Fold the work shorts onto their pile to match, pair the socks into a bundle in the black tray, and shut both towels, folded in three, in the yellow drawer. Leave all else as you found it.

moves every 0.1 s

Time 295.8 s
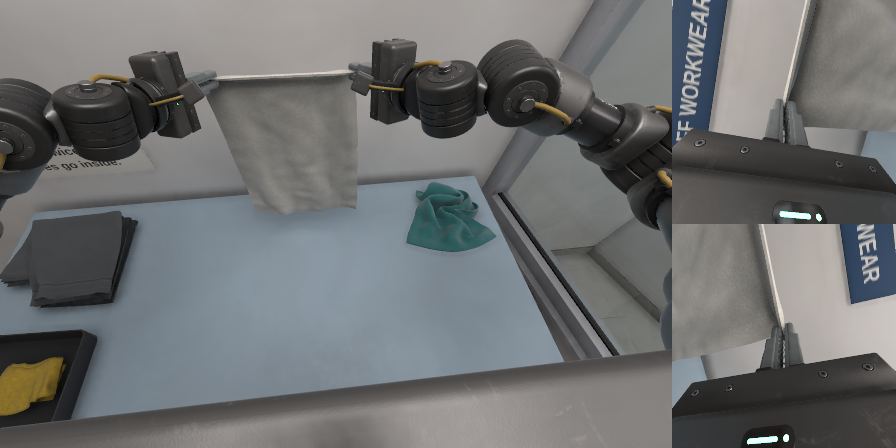C556 R509580382449528581497405531005e610577323 L448580376533528590504595469004e374592290 E494556

hold
hold
hold
hold
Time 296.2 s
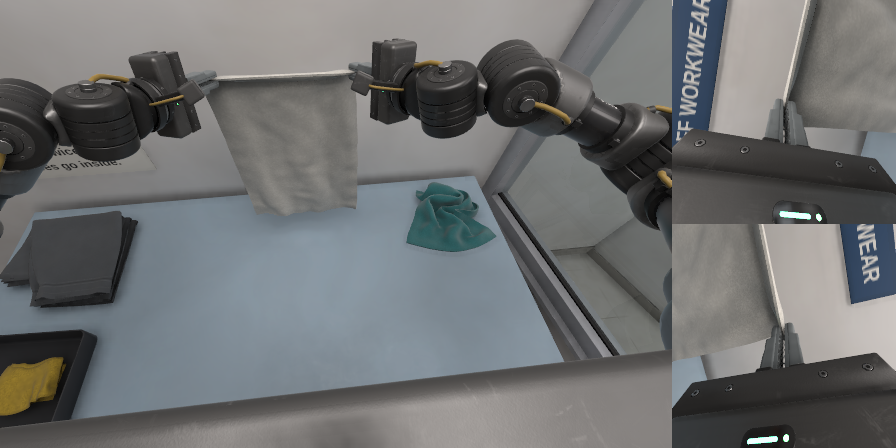C556 R509580382449528581497405531005e610577323 L448580376533528590504595469004e374592290 E494556

hold
hold
hold
hold
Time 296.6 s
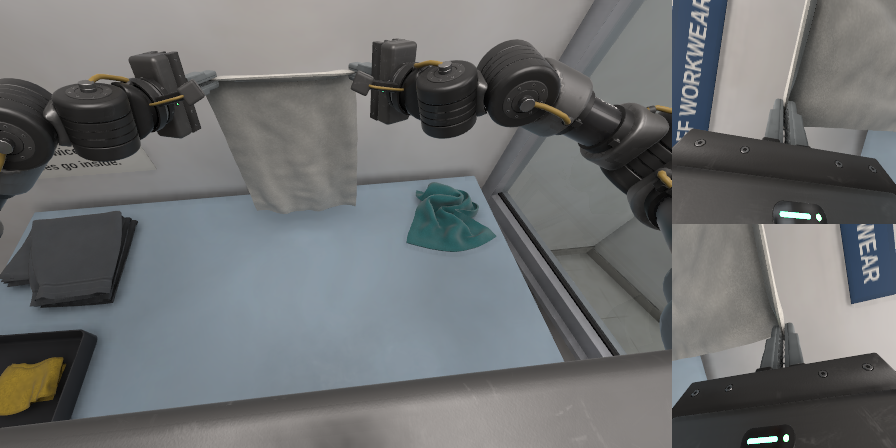C556 R509580382449528581497405531005e610577323 L448580376533528590504595469004e374592290 E494556

hold
hold
hold
hold
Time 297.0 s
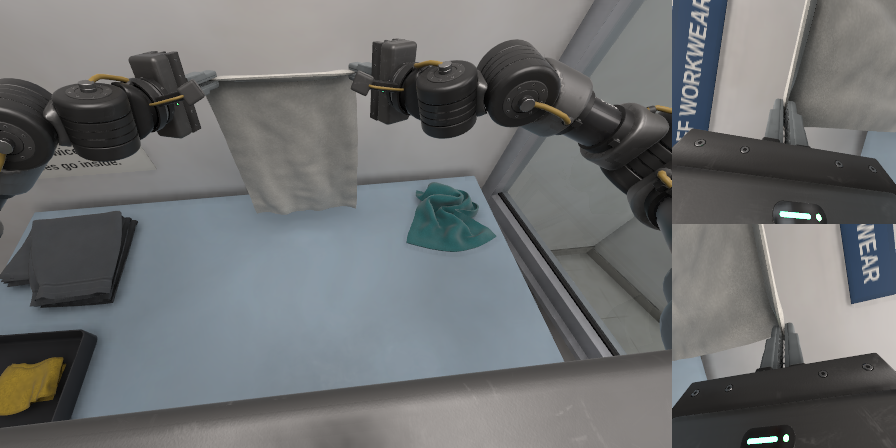C556 R509580382449528581497405531005e610577323 L448580376533528590504595469004e374592290 E494556

hold
hold
hold
hold
hold
